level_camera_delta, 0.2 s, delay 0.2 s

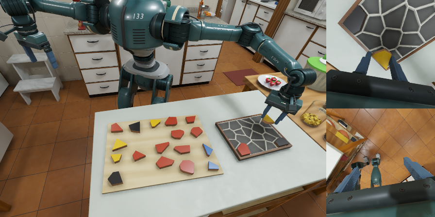R -495 359 636, 0 100 0, -93 0 37, 110. L 492 499 479, -1 100 0, -80 -1 60, 45. Base. Camera 1441, 3 69 72, 100 -5 0

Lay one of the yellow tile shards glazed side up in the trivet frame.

R500500500 L507506503500503499497 B500500500
